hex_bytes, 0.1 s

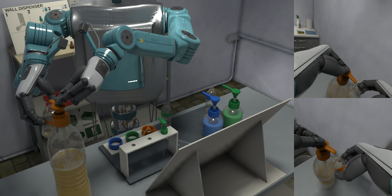R -263 421 679, 44 87 -24, -61 10 -79, 31, tips 16 22 124, 24 69 125, 6 68 125. L -207 351 635, -79 55 -27, -31 2 95, 0, tips 18 -41 124, 17 -49 125, 6 -45 63. Base. Camera 707, -1 48 88, 100 2 0

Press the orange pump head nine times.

802805801800800800D49800800800800800800800800800800800800800800800FFF800800800800800800800800800800800800
